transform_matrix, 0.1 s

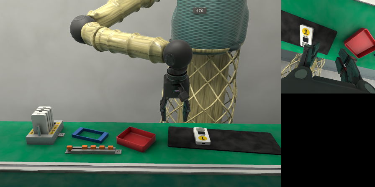R 639 20 861, -24 -6 -97, 31 -95 -2, 60. Base. Camera 1419 215 1257, -86 -36 -37, -38 92 0
matrix: 0.921 0.311 -0.235 0.639 0.306 -0.950 -0.058 0.020 -0.241 -0.019 -0.970 0.861; gripper: 0.060
base: 0.000 0.000 0.000

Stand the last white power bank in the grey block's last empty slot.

matrix: 0.885 0.306 -0.352 0.631 0.287 -0.952 -0.106 0.070 -0.367 -0.008 -0.930 0.849
